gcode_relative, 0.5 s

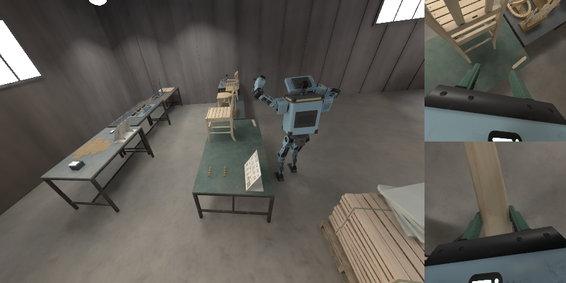R 422 -335 1142, 13 -36 -92, -94 -34 0, 56. L 391 491 1375, 44 38 -82, 65 -76 0, 63. Base. Camera -1831 951 2104, 82 8 -57, 2 -99 -12

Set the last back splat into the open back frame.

T1 G91 G1 X0.0 Y0.0 Z0.0 A0.0 B0.0 C0.0 S46.5
M100 (base) 125.0 -30.1 7.5
